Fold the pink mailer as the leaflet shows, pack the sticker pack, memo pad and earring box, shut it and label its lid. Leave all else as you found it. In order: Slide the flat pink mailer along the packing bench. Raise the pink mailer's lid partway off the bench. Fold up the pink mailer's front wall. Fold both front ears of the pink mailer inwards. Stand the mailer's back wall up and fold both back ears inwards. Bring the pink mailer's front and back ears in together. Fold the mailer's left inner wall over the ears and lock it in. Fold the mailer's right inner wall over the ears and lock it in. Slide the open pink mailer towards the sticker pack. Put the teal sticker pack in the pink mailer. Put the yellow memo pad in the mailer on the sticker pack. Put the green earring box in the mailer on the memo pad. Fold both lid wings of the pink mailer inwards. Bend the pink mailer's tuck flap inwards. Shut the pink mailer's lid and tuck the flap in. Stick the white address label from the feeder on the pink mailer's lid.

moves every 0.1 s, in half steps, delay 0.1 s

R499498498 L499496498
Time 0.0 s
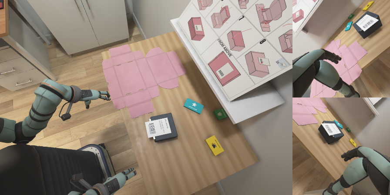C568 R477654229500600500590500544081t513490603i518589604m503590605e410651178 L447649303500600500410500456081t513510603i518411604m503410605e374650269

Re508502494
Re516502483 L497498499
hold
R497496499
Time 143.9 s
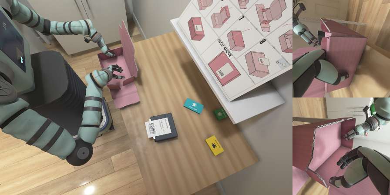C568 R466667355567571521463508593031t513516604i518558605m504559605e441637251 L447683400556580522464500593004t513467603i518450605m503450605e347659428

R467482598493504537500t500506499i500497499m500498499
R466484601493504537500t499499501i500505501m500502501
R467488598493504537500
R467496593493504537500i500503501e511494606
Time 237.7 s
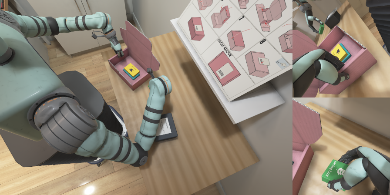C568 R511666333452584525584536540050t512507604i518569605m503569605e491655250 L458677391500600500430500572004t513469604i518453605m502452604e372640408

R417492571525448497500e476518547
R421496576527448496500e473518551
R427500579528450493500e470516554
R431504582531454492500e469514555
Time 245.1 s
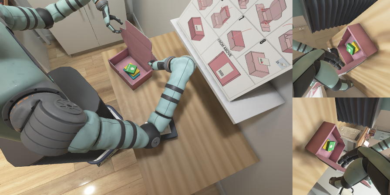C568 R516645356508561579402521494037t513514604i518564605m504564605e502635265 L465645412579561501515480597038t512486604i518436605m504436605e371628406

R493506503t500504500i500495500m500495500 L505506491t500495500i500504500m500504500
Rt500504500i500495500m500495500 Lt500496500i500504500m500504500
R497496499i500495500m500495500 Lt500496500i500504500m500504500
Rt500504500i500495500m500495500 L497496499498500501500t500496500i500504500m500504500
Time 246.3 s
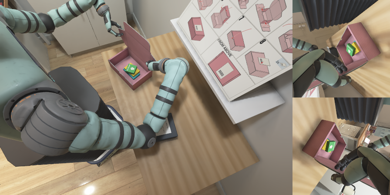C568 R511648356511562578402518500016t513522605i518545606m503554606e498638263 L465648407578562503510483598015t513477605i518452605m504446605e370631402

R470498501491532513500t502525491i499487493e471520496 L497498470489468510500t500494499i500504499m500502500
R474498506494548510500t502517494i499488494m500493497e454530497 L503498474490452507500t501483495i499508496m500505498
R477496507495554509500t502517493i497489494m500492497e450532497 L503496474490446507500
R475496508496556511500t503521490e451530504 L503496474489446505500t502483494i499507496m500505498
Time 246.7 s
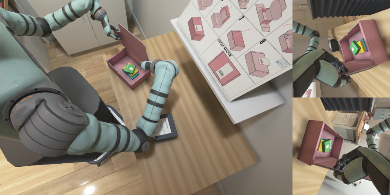C568 R505648355524568569403510523002t513531603i521540603m504550604e491643261 L464648401571568516487491599010t513474604i518458605m504447605e365635399

R477496511496556511500t504524488i498487492e448528512 L508496476489446505500t502485495i500508496e502532462
R481494516497554512500m500498499e447524523 L514496478488446503500t503482493i500509495m500504499e513532458
R483496515498552514500t505525488i501482491m500497500e443522529 L516496479488446503500t504479491i499511494m500504498e519530456
R481496516498552514500i500481490e455516526 L517496481487446504500t504477489i497511494m500505498e529530453
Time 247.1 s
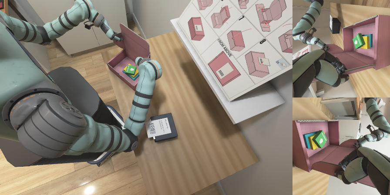C568 R501648357543574552421503561000t512532602i516542603m504545602e480649263 L465648397557574537448498585002t512470603i519461603m504450603e364641391

R484496517498550514500i499480489e480506518 L516494483486448502500t505475488m500505498e534528450
R488496517500548513500i499479488e496500515 L517494485485452501500t506474487i497514493m500505498e536526450
R489496519502546514500e500498518 L518496487485454501500m500505499e540522450
R490498516502538513500e510496517 L516496488487462502500t506474487i498515492m500506498e538516455
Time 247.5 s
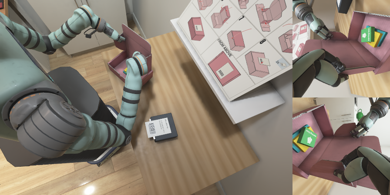C568 R499648360551579533450497587000t514533603i517543605m504543602e474651267 L467648395539580547419505559000t511469603i518461603m504453602e370647381

R495498503499502503500e547484491 L504496494499498503500t507473487m500504499
R500498491497464493500t501518492i499484491m499500500 L491496500508534503500t505479492i499512494m500501500
R504500485495446489500t500506498i500494498m500501500 L485498505512552503500t502493498i500504498m500499500
R507500483495444489500t500499500i500501500 L484498508512556503500t500501500i500500499m500499500
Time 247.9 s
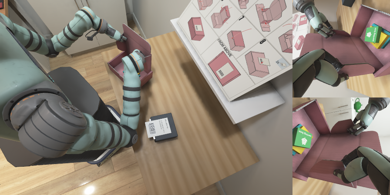C568 R498648361551581531454496589000t514533603i517543605m504543602e482648265 L468648394536581546417505556000t511469603i517460604m504456602e372648380

R511500481497448490500t500499500i500501500m501501500 L484498512512552501500t500501500i500499500m500498500e479468552
R516500481497452490500t500498500i500501499m500502500 L484496517509546500500t500502499i500499500m500497500e485470543
R517496481497456493500t500498500i500502500m500503501 L484492517507542501500t500502499i501498500m500497500e491470542
R513486481497458493500t499494500i500508500m500507501 L481486516507540501500t500505500i501492500m500493501e493468541
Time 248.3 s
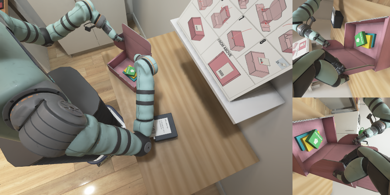C568 R500648357542578547423503564002t514531603i517545605m504544602e496640257 L465648396551578536445498584003t511472604i517459604m504453602e367641392

R504464471497466495500t499487501i500515501m500513502 L471464509505534502500t501511501i501479501m500486502e491464542
R497446466496474497500t499484501i500518500m500514501 L465446501504524503500t501514501i501473499m500484502
R493454472496484497500t499488501m499514501 L471454496504516503500t501511501i500482501m500487502
R497470484499492498500m499509501 L483472497501508502500i499493500m500494501
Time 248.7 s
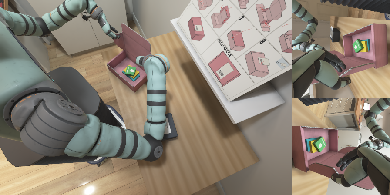C568 R501641352531577555409507542025t513520604i517558605m504556604e505631253 L460641398558577525468493594028t511481604i518441605m504441604e364633401

R498486492i500503500 L493486499t501502500
Re497504504
Rm500501500
hold
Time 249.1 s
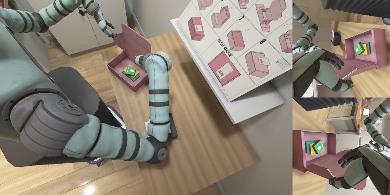C568 R501638350530577556408508538039t513513604i518565605m503565605e507629252 L458638398558578523471493596040t512487604i518434605m504435605e363630403

Rm500501500
R497496499e479524517
Re457546531
Re449550538
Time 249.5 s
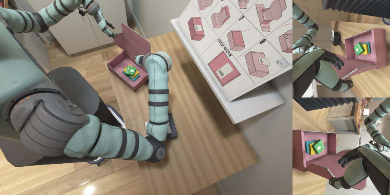C568 R501638350530577556408508538040t513513604i518565605m503565605e505631254 L458638398558578523471493596040t513486604i517434605m504435605e363630403

Re449546542
Re455536540
hold
R499498498
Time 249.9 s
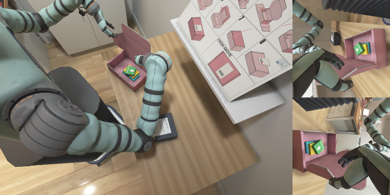C568 R501638350530577556408508538040t513513604i518565605m503566605e494641262 L458638398558578523471493596040t513486604i517434605m504435605e363630403

hold
hold
hold
R536472501496506511500t500505500i500495500m500495500 L475510467492480506500t500498500i500504500m500503500
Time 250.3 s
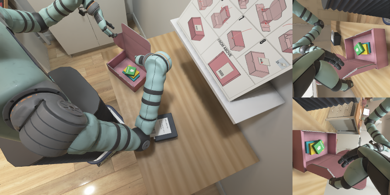C568 R501638350530577556408508539040t513513604i518565605m503566605e493642262 L458638398558578523471493596040t513486604i517434605m504435605e363630403

R567446506492514524500t500511500i500490500m500490500e561452522 L452526437485458514500t501494500m500502500e452528465
R563444525491516528500t500512500i500489500m500488500e557448539 L451536430483454515500t500498500i500501500e453534454
R546454549491516527500t500506500i500495500m500495500e543452557 L461544437483456515500t500495500i500502500m500501500e464538448
R522464574490518525500t501507498i500495499m500497499e527460576 L477562451486462513500t501489498i500507499m500505499e477542438
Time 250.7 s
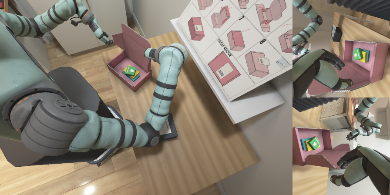C568 R511630353522584550411496546024t513521604i518557605m503557605e503633267 L450644388545584529449498586034t513483604i517437605m504437605e355635397

R497472590491518527500t500499500i500499500m500498500e512466585 L492578464487470511500t500499500i500501500m500501500e487546431
R470482590491516527500t500502500i500497500m500496500e498476579 L503584474490476507500t500504501i500499501e494540432
R448490581490516525500e485486571 L510582484494482505500t499507501e500532440
R427494570490516525500t500501500i500499500m500499500e475496563 L511570495497490504500e502520459
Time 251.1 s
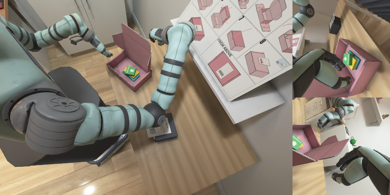C568 R512625370509591540420483557016t513525604i517554605m503553605e507625284 L447661379531590530429501571028t513480604i517439605m504439605e351645382

R416500565488514526500t501513496i500492497m500496498e468502558 L508556503t500497500i500503500m500502500e504512476
R413502564488514526500t500500501i500499500m501500500e462504556 L508544507t500494500i500506500m500504500
R413502564491516527500t500503500i500498500m500499500 L508534507500500500500i500506500m500504500
R423502557492514524500t500507497i500495498m500497499 L502518504t500495500i500506500m500504500
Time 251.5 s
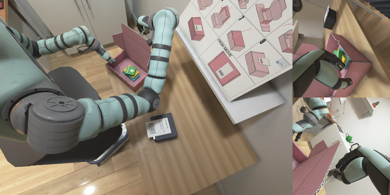C568 R495625385495595530431474568005t514532603i518548604m503550604e501625297 L450675380528591530426500567028t513481605i517440606m504440605e352648375

R436500546492510520500t500498501i500502501m500501501e486488531 Lt500496500i500506500m500504500
R455498531495508513500e502484517 L499498498t500496500i500506500m500504500
R472498516497506508500e502490508 Lt500496500i500506500m500504500
R487500504m500501500e500496504 L501496497t500496500i500506500m499504500
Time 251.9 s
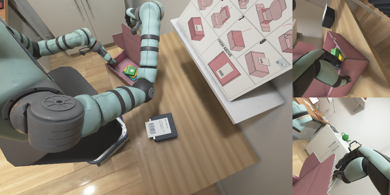C568 R481625396483595525442470575007t513531604i518550605m504551605e497623304 L450677380528591530426500567017t513475605i517447606m504445605e352648375

R496498500 Lt500496500i500507500m499504500
L499498498t500496500i500507499m500505500
R498496496 L499500498t499500500i500502499m500505500
R490498489e508502489 L499502498m500505500
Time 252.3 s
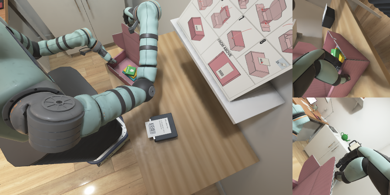C568 R479626397481595524443469576011t513528605i518551605m504551605e497622305 L450677380528591530426500567009t513472605i518453606m503449605e352648375

R481500478e509508482 L499502498t500500499m500505500
R473500466502500499500 Lt501493498i500505498m500501499
R465504459 Lt502480493i499513495m501504497
R460504455502500499500t500499500 Lt504470487i499519491m501508495
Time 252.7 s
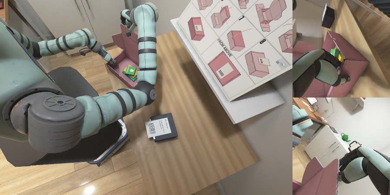C568 R475626393482595525443469576011t513528605i518551605m504551605e499624301 L450678380528591530426500567007t512473604i518453605m503453606e352649375

R459506455 Lt504468484i498521489m501510495
R459508455504502498500 L499498498
R461512456506502495500t500499500
R462518458511504490500e473540462 Lt504470485
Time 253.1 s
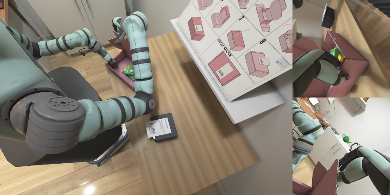C568 R466628384484595527444468576012t512527605i518551605m504551605e497631293 L450678380528591530426501567004t512470604i518454605m505453605e352648375

R464526462515506486500e459550455
R468538466520508482500t502498500
R476548474521510479500t505497501
R488556488519510480500t508494502 L501502502
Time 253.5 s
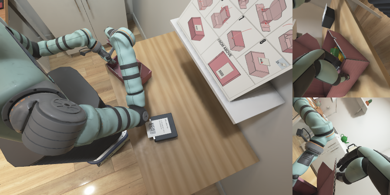C568 R460633376496592539444465575009t507531603i517552606m504551605e490640283 L450678380528591530426501567004t513470604i518454605m505453605e352648374

R496556502518508482500t510492503
R506548508516506483500t511491503
R513538514514506487500t509491502
R511524510507504492500t506491502
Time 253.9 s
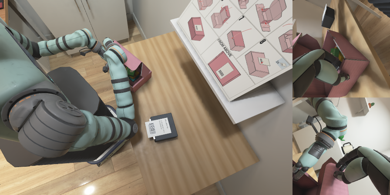C568 R459643375511585552443462573009t513531603i518552605m504551605e480648273 L450678380528591530426501567004t513470604i518454605m505453605e352648375

hold
R504504503t500495502
Rt496501500i500498499
Rt495508498i500495499m500498500
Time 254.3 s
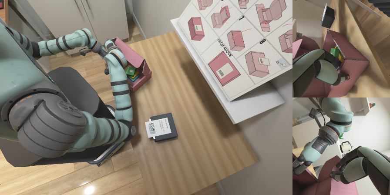C568 R460646377515582555443462573015t519524605i518552605m504551605e478649272 L450678380528591530426501567004t513470604i518454605m505453605e352648375

R501494502498500501500t495504499i501500500m500500501 Lt504477490i498516493m499507497
R504464503489496510500i500502501e520486533 Lt501492498i499506498m500503499
R508430507480492518500 Lt500501500i501500500m500499500
R518420518480490518500i500501500m500501500 Lt500501500i501499500
